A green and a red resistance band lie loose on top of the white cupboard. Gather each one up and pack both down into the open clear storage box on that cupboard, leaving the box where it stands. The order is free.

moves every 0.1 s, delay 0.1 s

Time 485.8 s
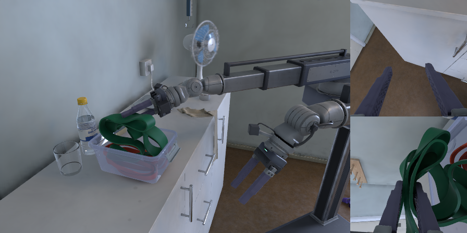C525 R462584421414525456518597518020e539569458 L542618377440579485492513599060e603569395

R507513497497500491500
R509521497498500488500
R508530498503499485500
R505537500509499484500
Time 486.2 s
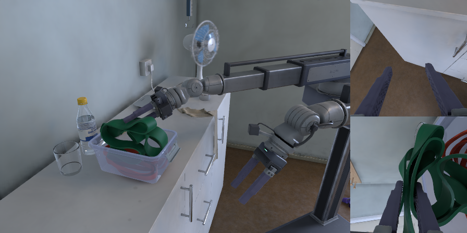C525 R464591420418535455530594518020e539569457 L542618377440579485492513599060e603569395

R503537501514497485500
R502534501518495488500
R501530501520492491500
R500527501521491493500
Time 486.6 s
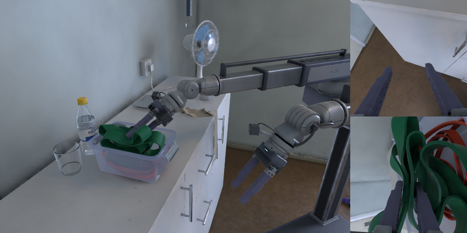C525 R465604420427556460543582537020e534569454 L542618377440579485492513599060e603569395

R500525502522491494500
R500522502523491495500
R500519502523490496500
R500518503523490496500
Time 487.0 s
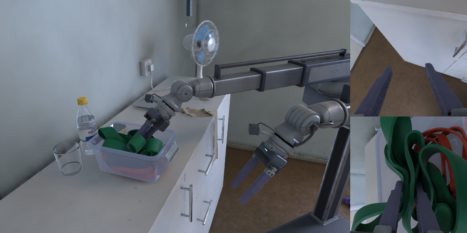C525 R465612421435570470541566563020e529569449 L542618377440579485492513599060e603569395

R499517504523491495500
R499516505524493494500
R500513505522494494500
R500511505520495494500
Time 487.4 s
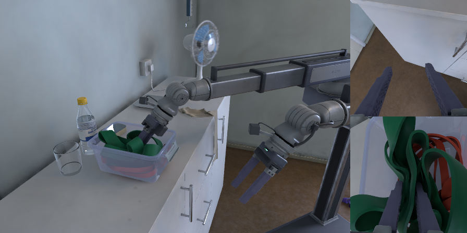C525 R465618423439578485537544581020e525569441 L542618377440579485492513599060e603569395

R500508504516496494500
R499506503512497495500
R499504502508498496500
R500504502
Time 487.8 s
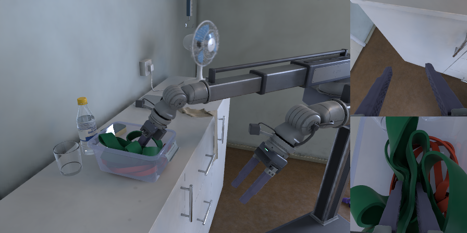C525 R465619424442581495536531588021e524569438 L542618377440579485492513599060e603569395

hold
hold
hold
R499506503509498494500
R499509504514497491500
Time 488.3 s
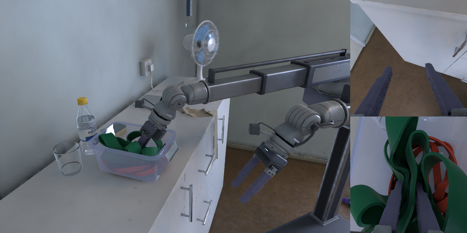C525 R465620424443582496536529588021e523569437 L542618377440579485492513599060e603569395

R500511505515497489500
R501511505514497487500
R501511506513497487500
R501510506511497486500
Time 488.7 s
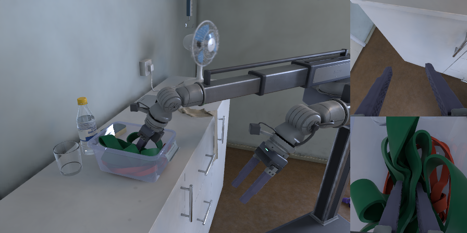C525 R465623425451587507537513592021e517569431 L542618377440579485492513599060e603569395

R501511506510497486500
R501510505509497487500
R496503500498501499500 L496502500
R496503499497501500500
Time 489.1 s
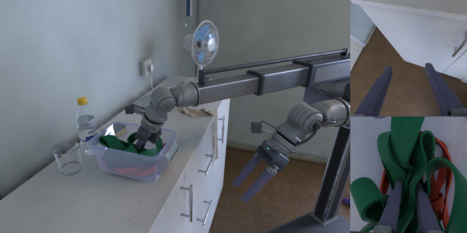C525 R465623426456589511537507593021e515568431 L543617377440579485492513599060e603568395

hold
R497503500
hold
R497502500498500499500
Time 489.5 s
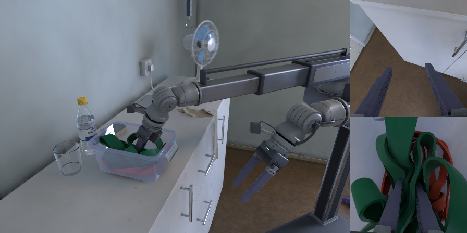C525 R465623426454589508538511592021e516568432 L543617377440579485492513599060e603568395

hold
R497502500500500498500
hold
hold
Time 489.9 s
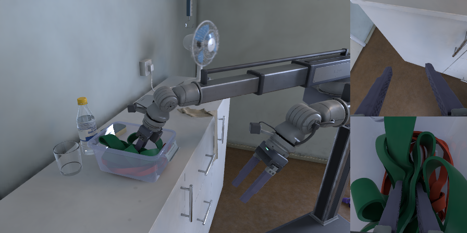C525 R465623426453588506538514591021e516568433 L542617377440579485492513599060e603568395

hold
R497503500502499498531
hold
hold
hold
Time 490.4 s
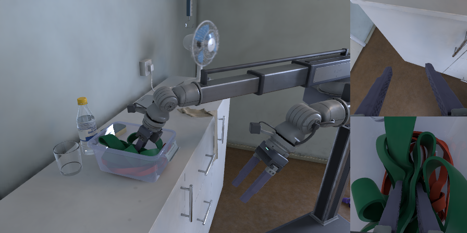C525 R465623426453588507538513592021e516568432 L542617377440579485492513599060e603568395

hold
hold
hold
L500499500
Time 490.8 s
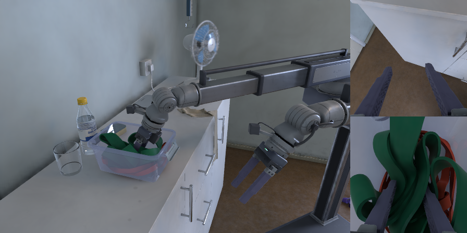C525 R465624425454588507538512592050e516568432 L542618377441579485492513599060e603568395

hold
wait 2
R499498501 L500498500
R499493501e498493499 L500492501e500493500
R500485501e498485499 L500485501e500485500
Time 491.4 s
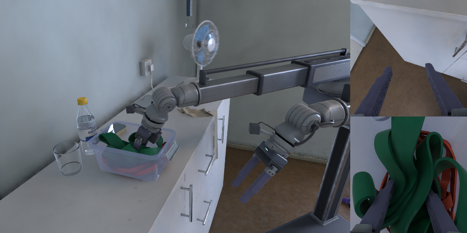C525 R465623425454589507537512592051e516567432 L542617377440579485492513599060e603567395

R500477502e500480499 L500477501e501480500
R499470501e502477499 L500471500e502477500
R499468500e502476498 L500469500e503476501
R500470499e502477498 L501470500e502477501
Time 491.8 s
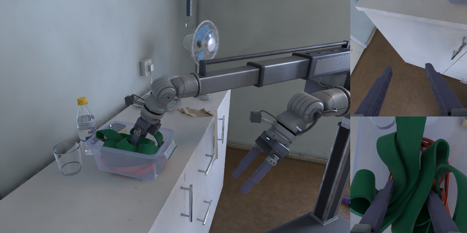C525 R464613426453588508538512592052e516558432 L542607377439578485492513599060e603558395

R501471500e502477499 L501472500e502477500
R501471500e502477499 L501472500e501477500
R501471500e501477500 L501473500e500477500
R501470500e502477499 L501471501e501477501
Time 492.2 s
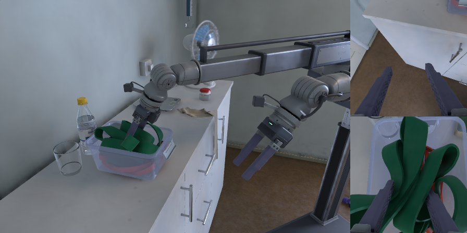C525 R464604426453588508537512592052e516550432 L542598377439578485492513599060e603550395

R501471501e501477500 L501472501e501477501
R501473501e499477500 L501474501e499477500
R501479501e496478500 L501480500e496478499
R501487500e497487500 L501488500e497487499
